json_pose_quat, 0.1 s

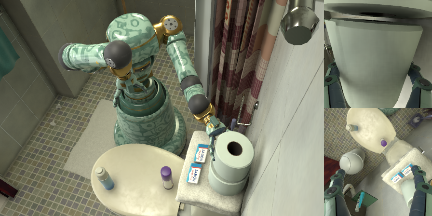R 444 -131 638, 0 0 -100, 0 100 0, 83, tips 0 -50 96, 0 49 97. L 691 48 570, 100 -2 0, 2 100 0, 81, tips 0 42 98, 0 -50 96. Camera 951 -214 1284, -55 18 -82, 43 90 -9
{"right": {"position": [0.444, -0.131, 0.638], "rotation": [0.000, 0.001, -1.000, 0.000], "gripper": 0.083, "thumb": [0.000, -0.050, 0.096], "index": [0.000, 0.049, 0.097]}, "left": {"position": [0.691, 0.048, 0.570], "rotation": [0.708, 0.009, 0.707, -0.006], "gripper": 0.081, "thumb": [0.000, 0.042, 0.098], "index": [0.000, -0.050, 0.096]}}

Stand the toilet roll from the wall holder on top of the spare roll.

{"right": {"rotation": [0.000, 0.000, -1.000, 0.000]}, "left": {"position": [0.690, 0.048, 0.569], "gripper": 0.066, "thumb": [0.000, 0.024, 0.100], "index": [0.000, -0.024, 0.101]}}
